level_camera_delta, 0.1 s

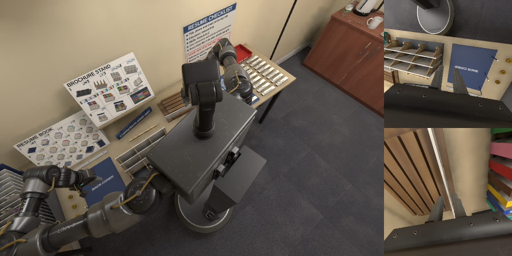R -82 1081 812, -22 97 -13, 52 1 -85, 23. L -506 905 204, 21 97 15, -84 26 -48, 22. Base. Camera 1184, -3 87 49, 100 3 0

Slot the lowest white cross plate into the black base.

R500506500 L500500500 B500500500
